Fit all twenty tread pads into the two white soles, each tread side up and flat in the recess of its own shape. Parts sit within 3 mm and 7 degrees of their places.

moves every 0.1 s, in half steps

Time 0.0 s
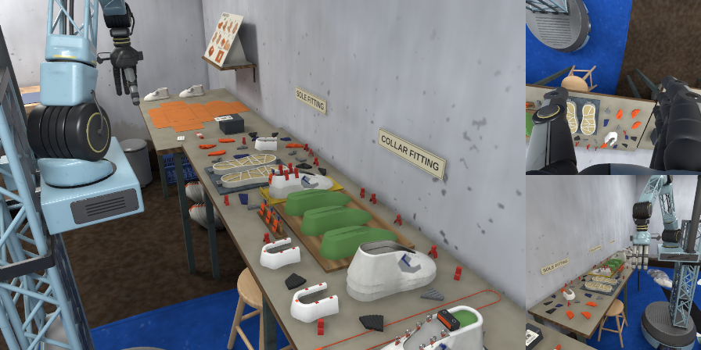C526 R375593631500600500455500589152t500408676i530590678m500590678r470590678e395465533

hold
R510498490500508500500t500503500i500497500m500497500r500497500
R522496474500522500500t500507500i500493500m500493500r500493500
R542498449500542500500t500510500i500490500m500490500r500490500
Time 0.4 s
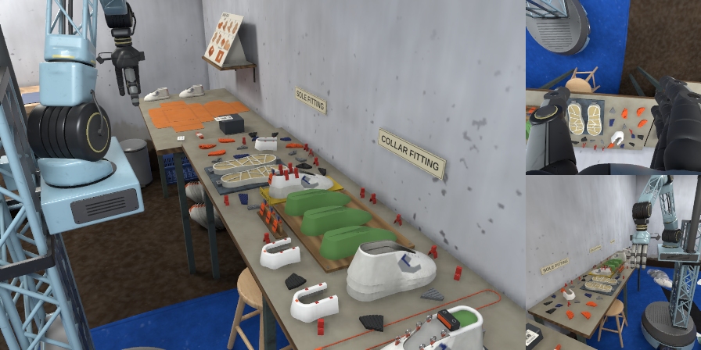C526 R378593627500600500464500593148t500413677i530585679m500585679r470585679e395464531

R560500427500560500500t500510499i500490499m500490499r500490499
R575502411500572500500t500509499i500490499m500490499r500490499
R581504404500580500500t500507500i500490500m500490500r500490500
R583508402499582499500t500507500i500490500m500490500r500490500
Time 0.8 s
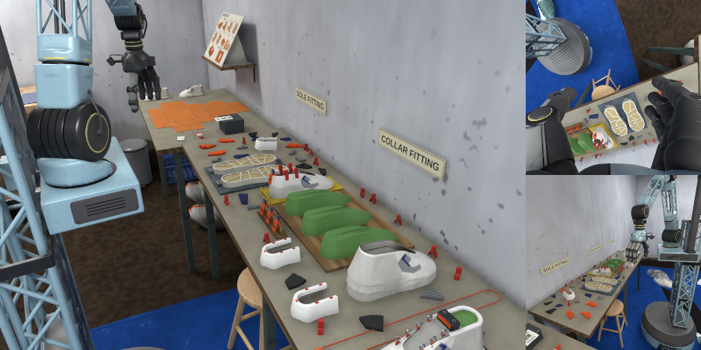C526 R393594609500600501517499598125t500423676i530572678m500572678r470572678e395457517

R583508402497582500500t500507500i500489500m500489500r500489500
R583508402497582500500t500507499i500489500m500489500r500489500
R583510402500582500500t500508499i500489500m500489500r500489500
R581512401499582499500t500508500i500489500m500489500r500489500
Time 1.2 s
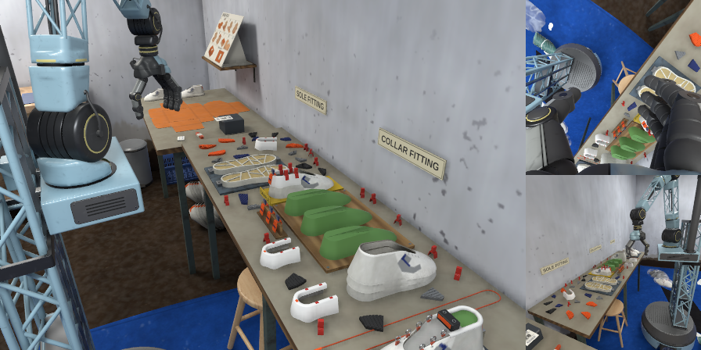C526 R411596589500600501570500572103t500432676i530558678m500558678r470558678e395453502

R581512404499582499500t500509500i500488500m500488500r500488500
R581512404499582499500t500510500i500488500m500488500r500488500
R583514402499582499500t500510500i500495500m500495500r500495500
R583516402499582499500t500510500i500495500m500495500r500495500
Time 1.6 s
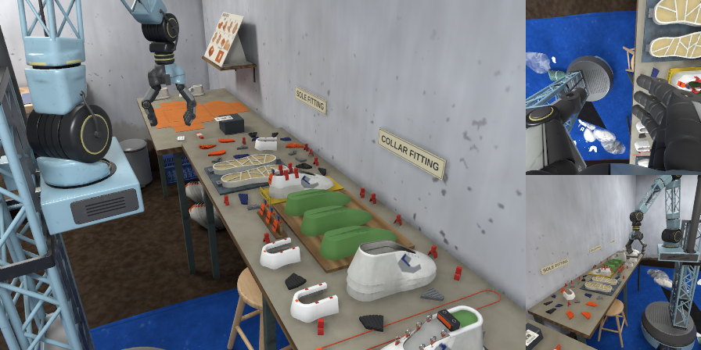C526 R428599568500600501598500519082t500442676i530547678m500547678r470547678e395451490

R583516405499582499500t500510500i500496500m500496500r500496500
R581518404497582500500t500510500
R581518404499580499500t500502500i500498500m500498500r500498500
R583520405499580499500t500510499i500493499m500493499r500493499
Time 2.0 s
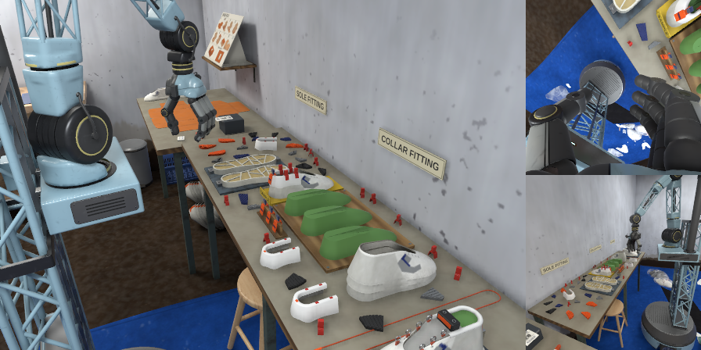C526 R444603548499600501592501461070t500450676i530543678m500543678r470543678e396450483

R583522405497580497500t500502500i500499500m500499500r500499500
R583524405497582497500
R583526405499582499500t500501500
R583528405499580499500
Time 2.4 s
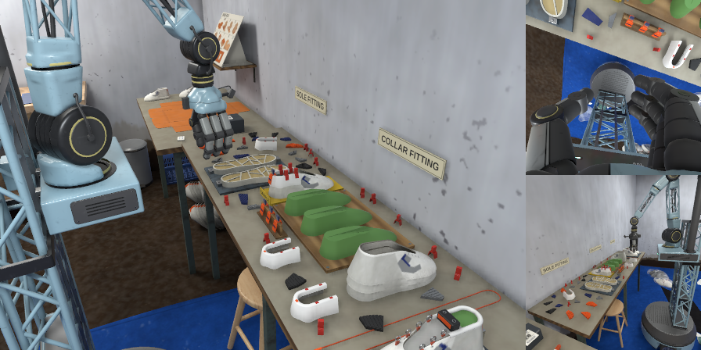C526 R461608528499600501554502416065t500454676i530542678m500542678r470542678e400451483

R583530405496580499500
R583532405496580499500
R583534405497580497500e554512542
R584538406497578497500
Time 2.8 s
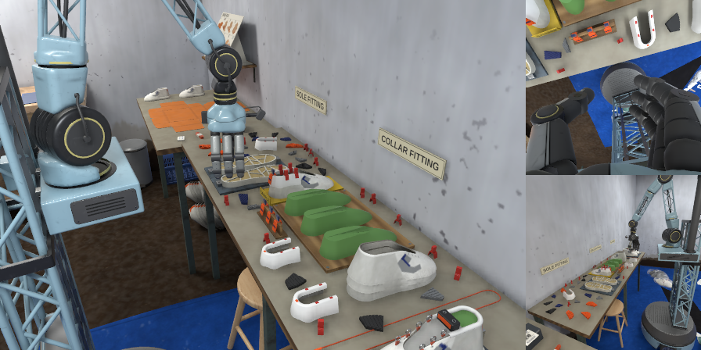C526 R478614508499600501499501400064t500454676i530542678m500542678r470542678e409452489

R582540409499578499500
R582544409499578499500
R580548408497576497500
R579554409496574499500
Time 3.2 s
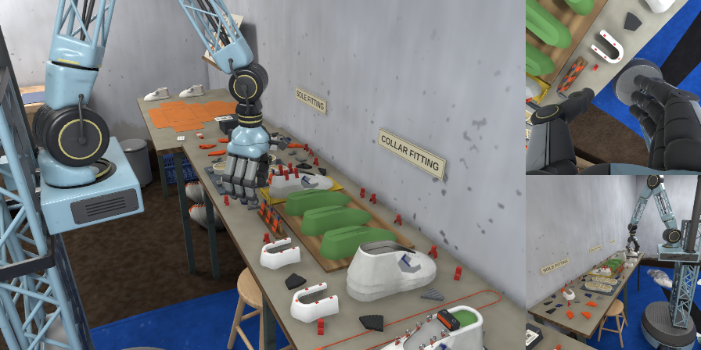C526 R494624489499600501445500416064t500454676i530542678m500542678r470542678e427458498

R575560414497572500500
R575568417499570499500
R569574420499566499500
R563584427499562499500
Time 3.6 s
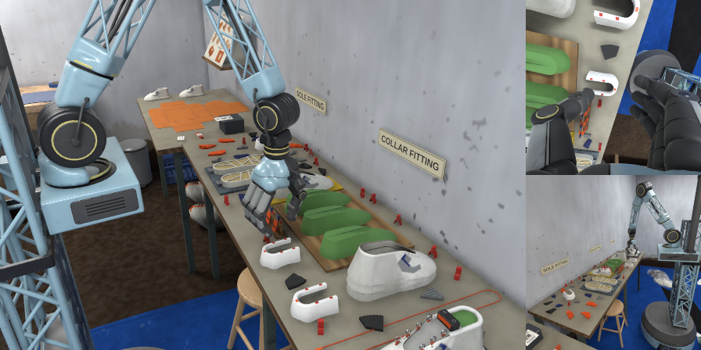C526 R509638471499600500412499453064t500455676i530542678m500542678r470542678e452470502

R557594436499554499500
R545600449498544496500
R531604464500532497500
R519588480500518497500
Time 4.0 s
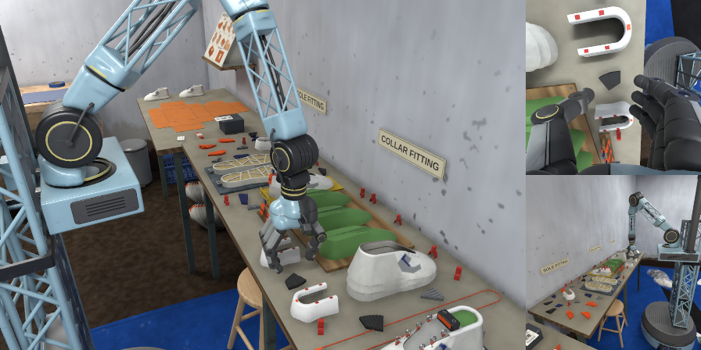C526 R517659461499600500402499481064t500455676i530542678m500542678r470542678e475486499

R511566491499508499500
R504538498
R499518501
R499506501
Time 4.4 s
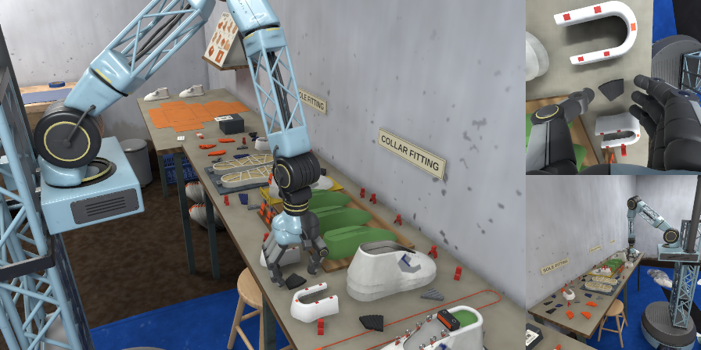C526 R518667461500600500401499483064t500455676i530542678m500542678r470542678e482493497

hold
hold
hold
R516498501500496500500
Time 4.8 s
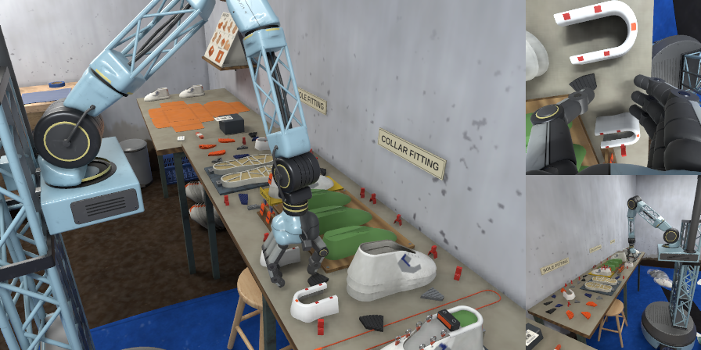C526 R518667461500600500401500483064t500455676i530542678m500542678r470542678e482493496

R528496502500490500500
R534496502500488500500
R531498502501490499500
R518502501
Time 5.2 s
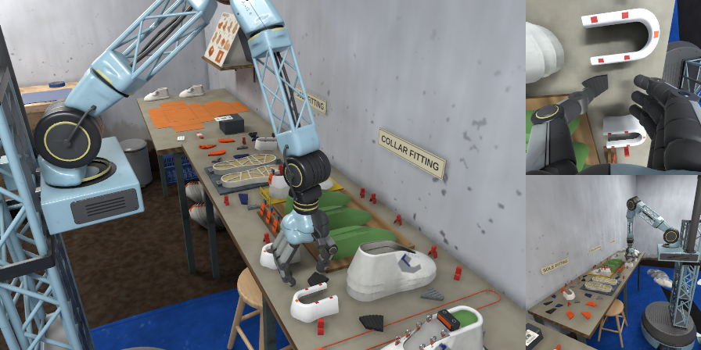C526 R525666461500600500403500476064t500455676i530542678m500542678r470542678e483495497

R507504501500498500500
hold
hold
R499500499
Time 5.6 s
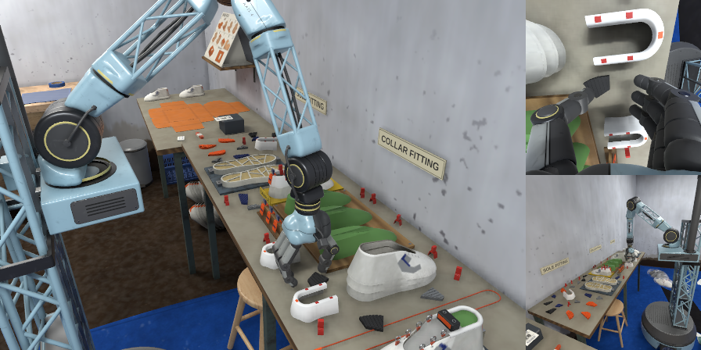C526 R525667461500600500403500475064t500455676i530542678m500542678r470542678e484496498

hold
R500496500t500502500i500498500m500498500r500498500
R500478500500492500500t500505500i500495500m500495500r500495500
R500456500500478500500
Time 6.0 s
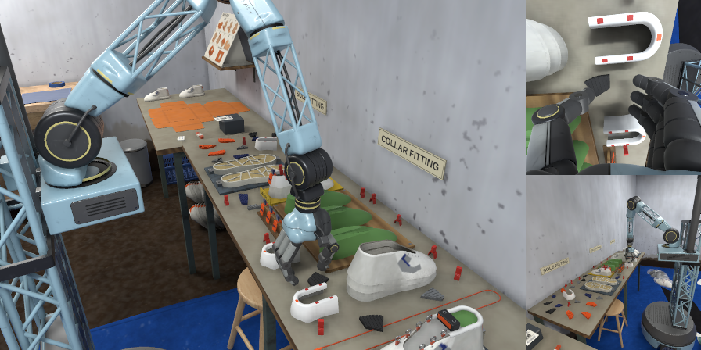C526 R525664461500600500404500471059t500457676i530540678m500540678r470540678e483494498

R501442501500454500500t500505500i500495500m500495500r500495500e463454484
R504438501500430500500t500505500i500496500m500496500r500496500e459450473
R506446500500416500500t500505500
R506458500500412500500t500501500i500499500m500499500r500499500
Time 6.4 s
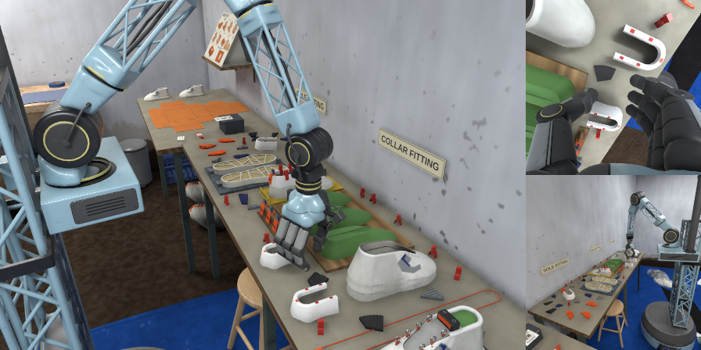C526 R525652461500600500430500428050t500462676i530536678m500536678r470536678e475485493

R506468503501410501500t500502500i500499500m500499500r500499500
R504472501501410501500t500501500
R504474501500410500500
R504478501500410500500
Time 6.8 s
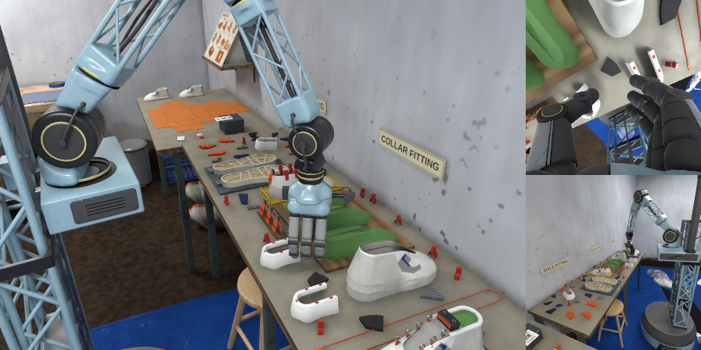C526 R526646461500600499489500401049t500463676i530535678m500535678r470535678e470479486

R506482503500408500500
R506484500501408501500
R504484501501410501500
R504486501501410501500
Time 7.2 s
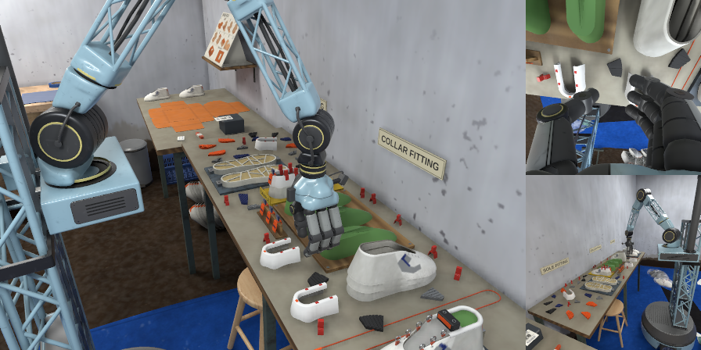C526 R528643462500600500553500415049t500463676i530535678m500535678r470535678e467476477

R504488501500410500500
R506490500501410499500
R504490501501410499500
R504492501500410500500
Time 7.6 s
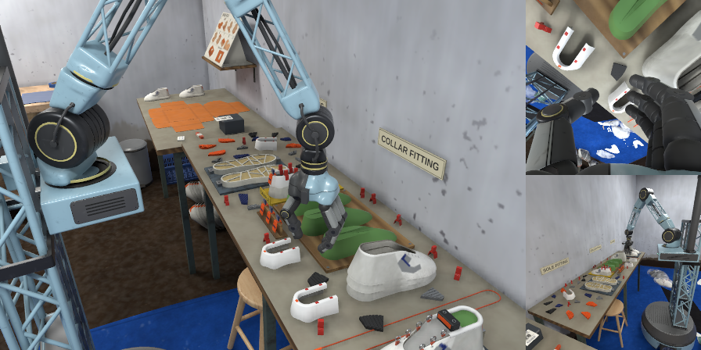C526 R528641462501600500594499465049t500463676i530535678m500535678r470535678e465475469

R506494503500410500500
R504496501501410501500
R504496498501410501500e497504448
R506498500500410500500
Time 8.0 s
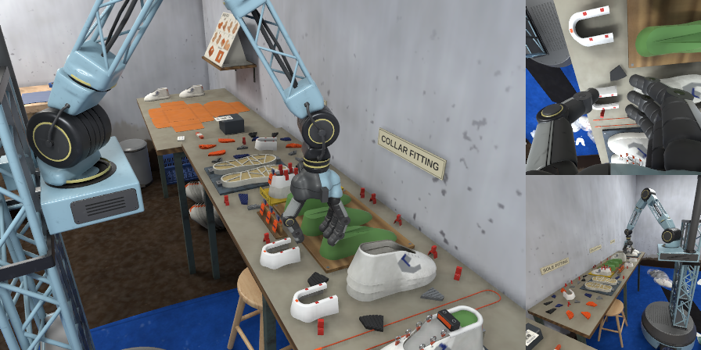C526 R530640462500600500595500530049t500463676i530535678m500535678r470535678e464475460

R504500501500410500500
R503502503501410501500
R504504501501410501500
R506506500501410499500
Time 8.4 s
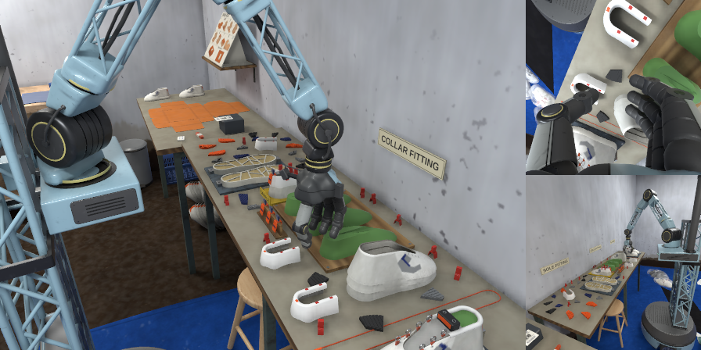C526 R531640462500600500557500582049t500463676i530535678m500535678r470535678e464477451

R504510501501410499500
R504512501500408500500
R504518501500408500500
R506524503500410500500
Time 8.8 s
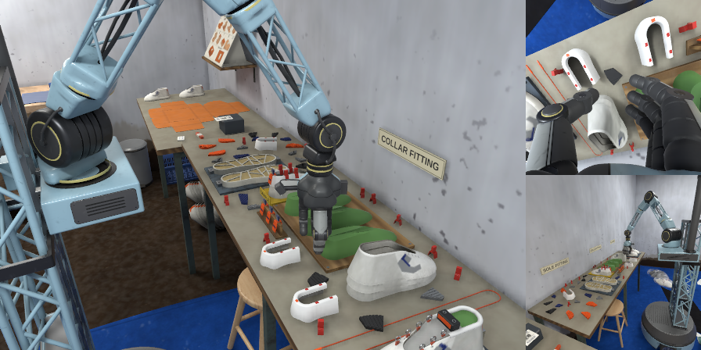C526 R532643463500600500494500600049t500463676i530535678m500535678r470535678e466481442

R504534501500410500500e521538448
R504548501500412500500
R504574501501422499500
R504590501501436499500
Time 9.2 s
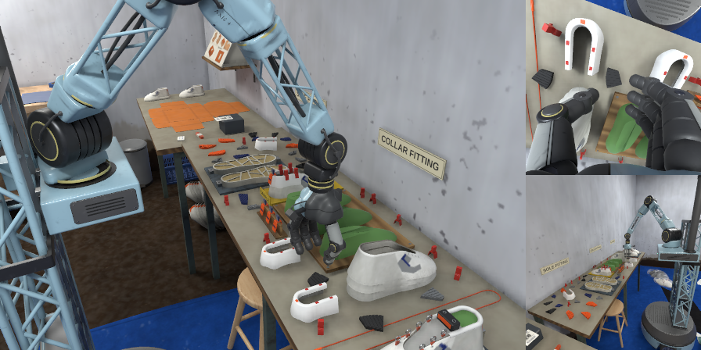C526 R533656463500600500439500579049t500463676i530535678m500535678r470535678e472490432

R501582501500460500500
R500558500500482500500
R499530501
R499512501
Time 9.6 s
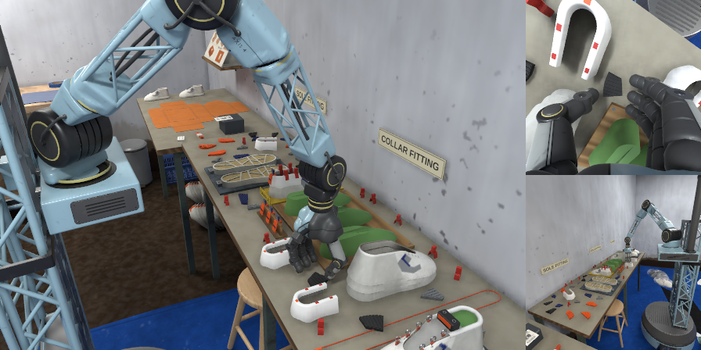C526 R533666463500600500429500570049t500463676i530535678m500535678r470535678e480499431

R500502500
hold
hold
R500502500
R500504497
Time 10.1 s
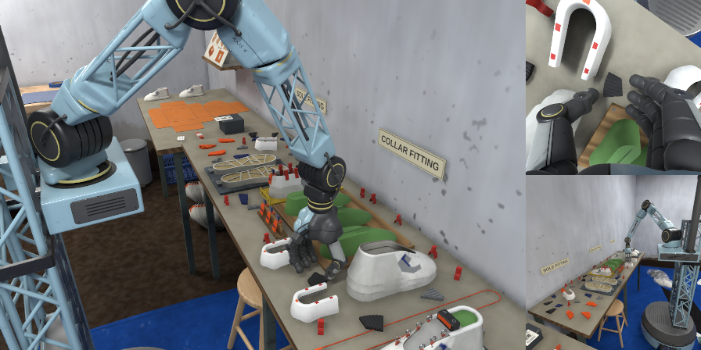C526 R533667463500600500429500571049t500463676i530535678m500535678r470535678e480500431

R500508497
R501508499
R500510500
R500510500
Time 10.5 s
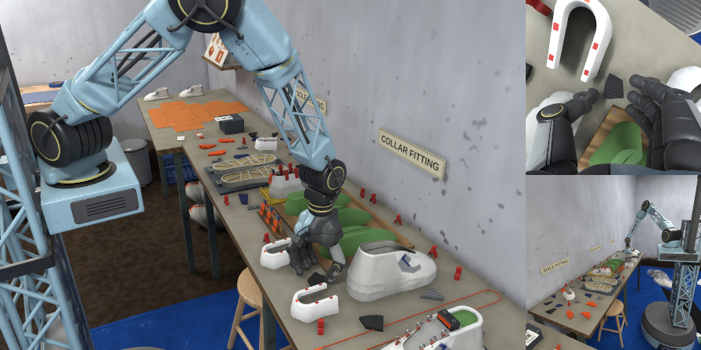C526 R533669462500600500429500571049t500463676i530535678m500535678r470535678e481501431

R500510500
R500510500
R500510500
R500510500
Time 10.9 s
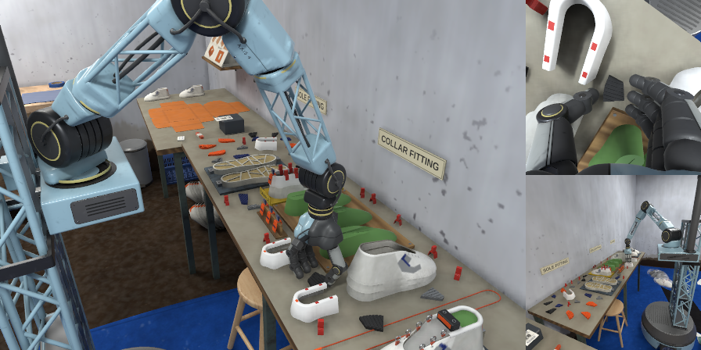C526 R533671462500600500429500571049t500463676i530535678m500535678r470535678e482502432

R500508500
R499508501
R499508501
R500510500
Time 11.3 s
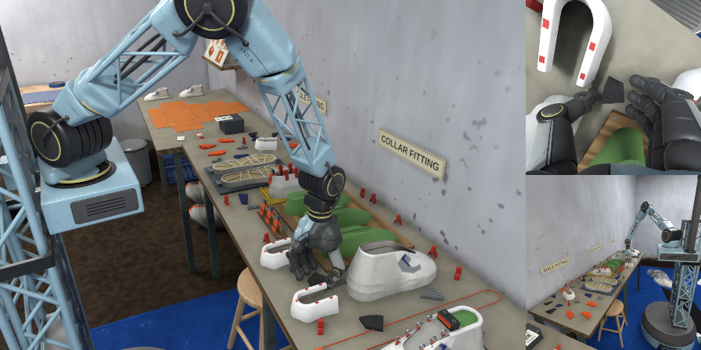C526 R533673462500600500429500571049t500463676i530535678m500535678r470535678e483503432

R500510500
R500500500
hold
hold
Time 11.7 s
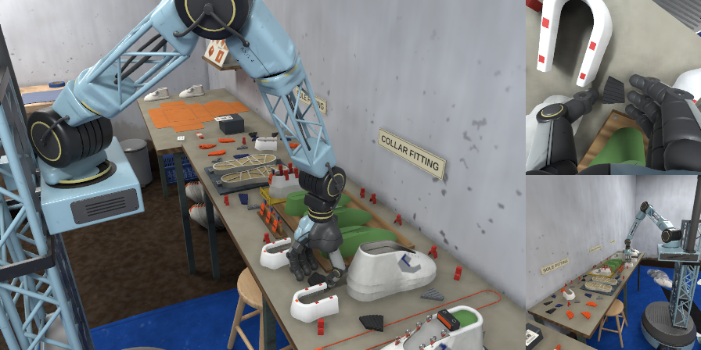C526 R533673462500600500429500571048t500463676i530535678m500535678r470535678e483503432

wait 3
Rt500501500i500498500m500498500r500499500
Rt500505500i500495500m500495500r500495500
Rt500508500i500492500m500492500r500492500
Rt500506500i500495500m500495500r500495500
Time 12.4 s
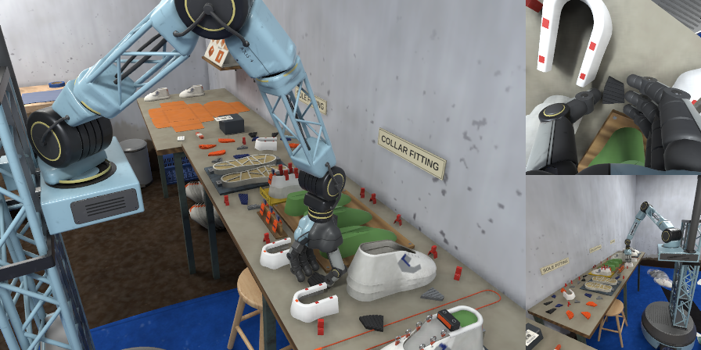C526 R533673462500600500429500571038t500468676i530529678m500529678r470529678e483503432

Rt500505500i500495500m500495500r500495500
Rt500505500i500496500m500496500r500496500
Rt500502500i500499500m500499500r500499500
Rt500505498i500499499m500498499r500499499
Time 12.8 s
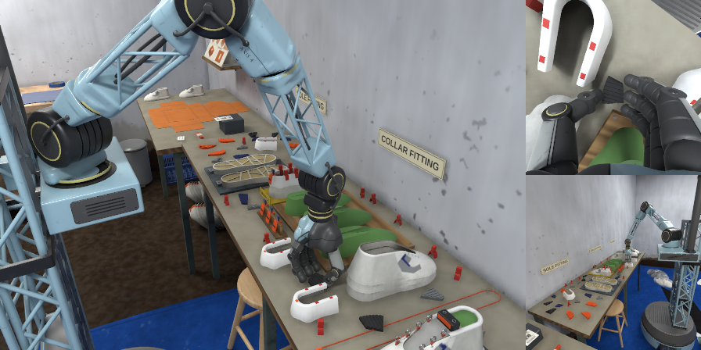C526 R533673462500600500429500571035t500469676i530526678m500528678r470526678e483503432

Rm500497499
Rt500506499i500498500m500495499r500498500
Rt500503499i500499500r500499500
Rt500502500m500496499
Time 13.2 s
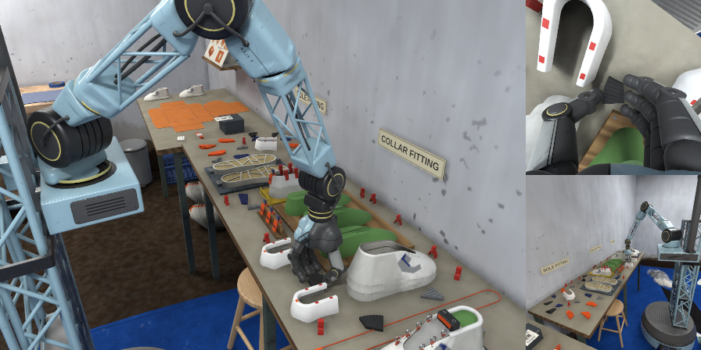C526 R533673462500600500429500571034t500471676i530524677m500528678r470525677e483503432

Ri500501500r500501500
R500496500
R500478500
R499452504500502500500
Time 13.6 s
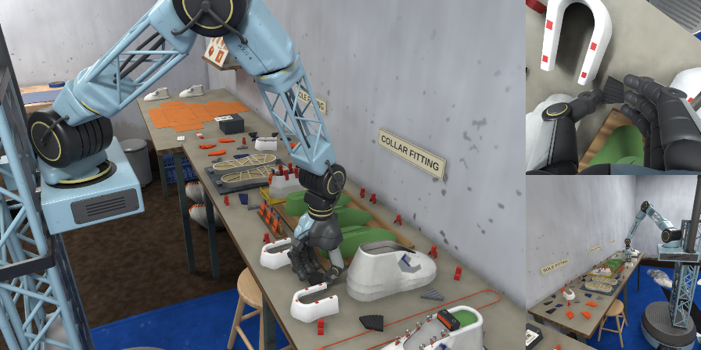C526 R533670462500600500429500571035t500470676i530525677m500528678r470526677e483502432

R495420520500510500500
R491402539500520500500
R486406571500536500500
R479422598500552500500t500503499i500499500r500499500
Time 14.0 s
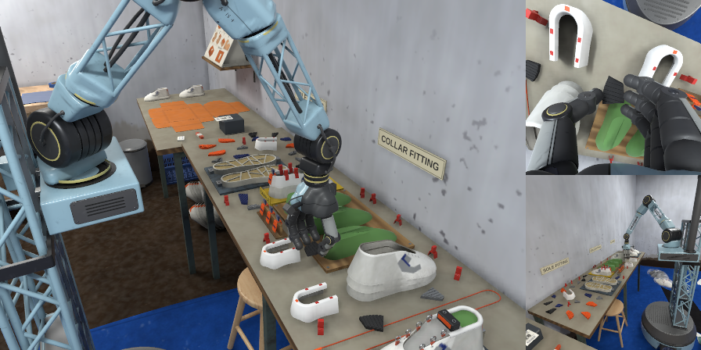C526 R531651473501600500444500583035t500470676i530525677m500528678r470526677e473489437

R476442617499562501500t500504499m500495499
R473456623500566503500t500505499
R475468621501564501500i500499500r500499500
R477476618500564500500
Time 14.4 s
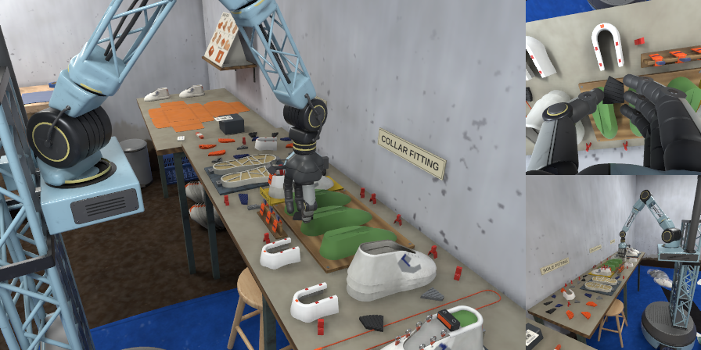C526 R525643498500600500488500599034t500471676i530524677m500529678r470525677e469480459

R477482615500562500500t500505499i500499500m500494499r500499500
R476486614501560501500i500499500r500499500e492490585
R476488611501560501500m500493499e491494580
R477490610500560500500i500499500m500492498r500499500e489496582
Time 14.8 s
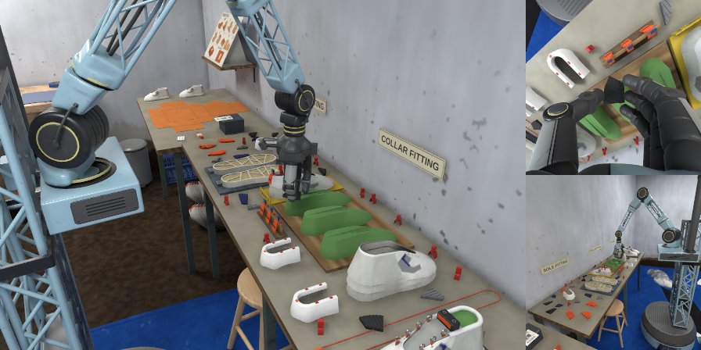C526 R521640522500600500532500595034t500472676i530523677m500529679r470524677e467477478

R477492610500558500500
R477496610500558500500
R477496607500558500500
R477498610500558500500
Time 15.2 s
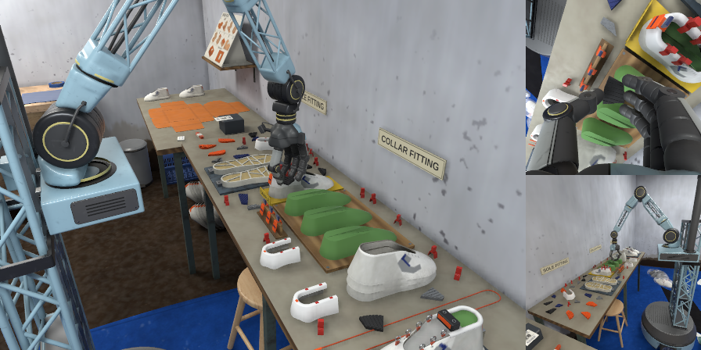C526 R516639545500600500568500573033t500472676i530523677m500528679r470523677e464477496

R476500611501560499500
R476500614501562499500
R476502617500562500500
R476504620500562500500
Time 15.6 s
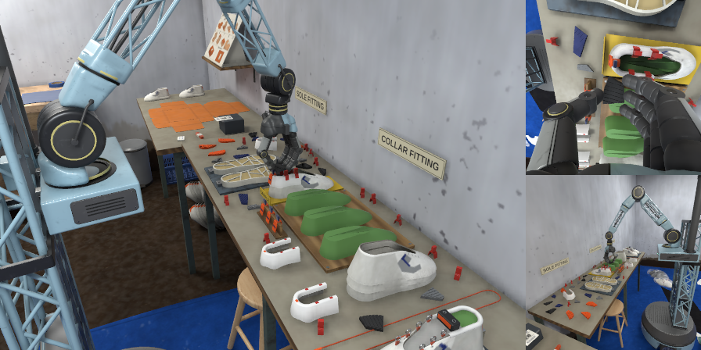C526 R511639569500600500593500537033t500472676i530523677m500528679r470523677e460480515

R475506621501564499500
R475506624501566499500
R472510627501568499500
R472514630500570500500
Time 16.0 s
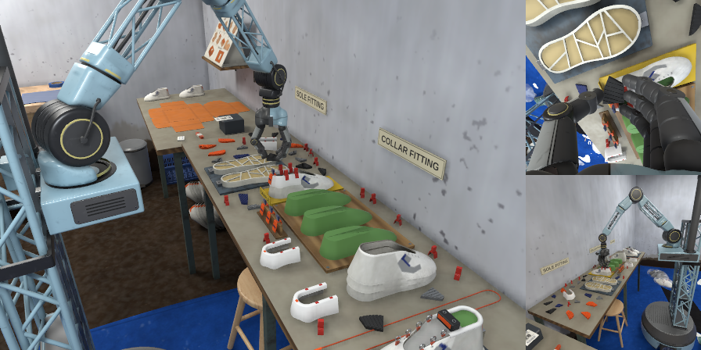C526 R506641595500600500599500489033t500472676i530523677m500528679r470523677e453486534

R472516630500570500500
R473516628501570499500e465550590
R473520628501568499500e463556586
R475524627501568499500e462564588
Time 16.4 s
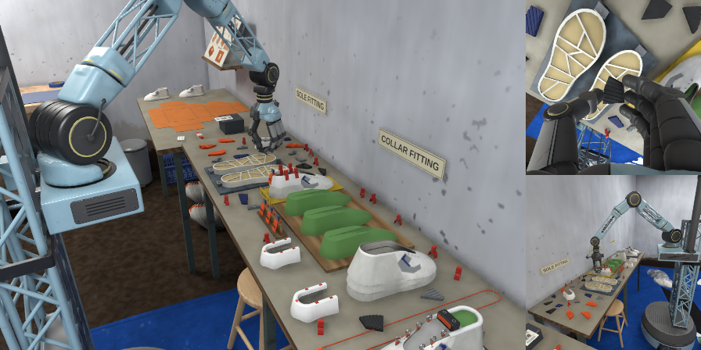C526 R500645622500600500582500443033t500472676i530523677m500528679r470523677e446496554

R473532625501568499500e459572588
R473538623501566499500e462580585
R476548614501562499500e467588579
R481554597501552499500e476586567
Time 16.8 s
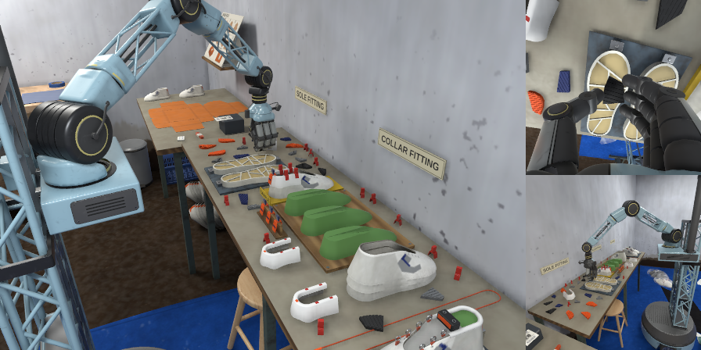C526 R495653647500600499547500412033t500472676i530523677m500528679r470523677e438513572

R488552563501534499500e487568546
R494542530501518499500
R500524508
R501510501503502500500t500504499
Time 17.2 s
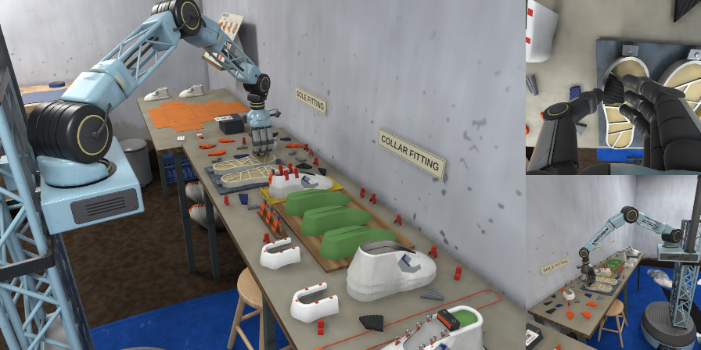C526 R493661654500600500536500407033t500472676i530523677m500528679r470523677e436525579

R501502499t500502499i500501500m500494498r500501500
hold
hold
Rm500495499
